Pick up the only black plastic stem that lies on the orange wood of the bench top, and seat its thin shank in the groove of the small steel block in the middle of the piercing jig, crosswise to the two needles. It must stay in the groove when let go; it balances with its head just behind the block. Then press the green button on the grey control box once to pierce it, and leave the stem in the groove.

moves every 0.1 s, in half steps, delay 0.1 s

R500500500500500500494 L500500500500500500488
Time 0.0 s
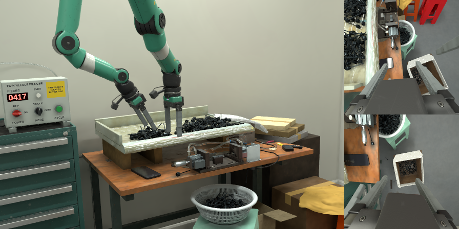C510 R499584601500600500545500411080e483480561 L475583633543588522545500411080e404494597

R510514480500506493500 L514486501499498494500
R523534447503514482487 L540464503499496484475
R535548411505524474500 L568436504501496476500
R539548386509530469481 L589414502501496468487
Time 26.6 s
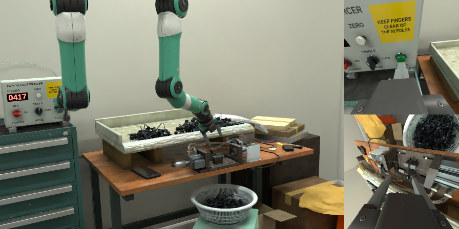C510 R548613682532574558419553477060e496539602 L371568667459542581589500545000e418538560

L493500512
hold
L498500503
L503500492
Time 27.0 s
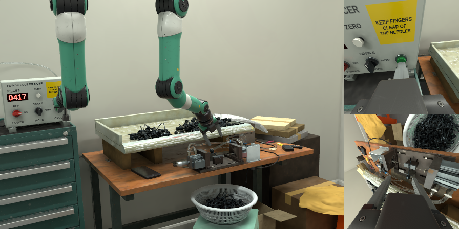C510 R548613682532575558419553477060e496539602 L370568669459542581589500545000e417538562

L511498479500500500512
L522488454
L535478431500500500540
L546464410500500500540
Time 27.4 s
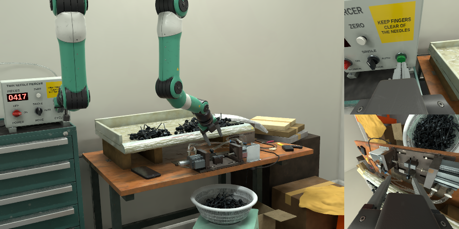C510 R548613682532575558419553477060e496539602 L372567665459542581589500545009e418539559

L550454405500500500540
L539462426
hold
L508490483
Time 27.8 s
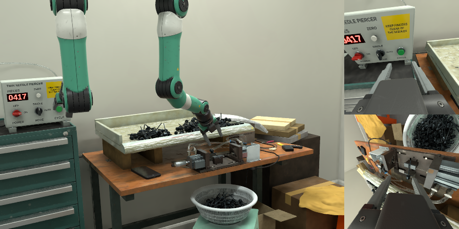C510 R548613682532575558419553477060e496539603 L379561651459543581589500545056e424539545

hold
hold
hold
hold
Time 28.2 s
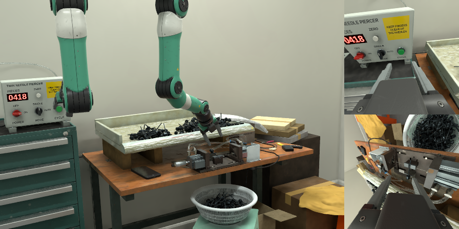C510 R548613682532575558419553477060e496539602 L379561650459543581589500545056e424539543

hold
hold
hold
hold
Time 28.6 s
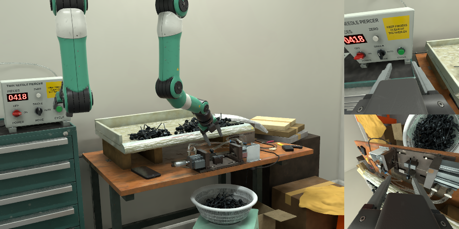C510 R548613682532575558419553477060e496539602 L379561650459542581589500545056e424539543

hold
hold
hold
hold
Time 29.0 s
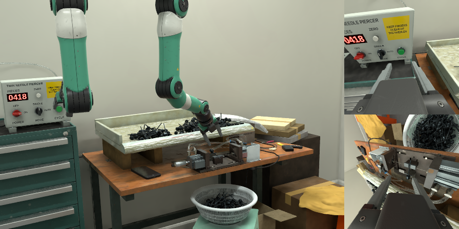C510 R548613682532575558419553477060e496539602 L379561650459542581589500545056e424539543

done
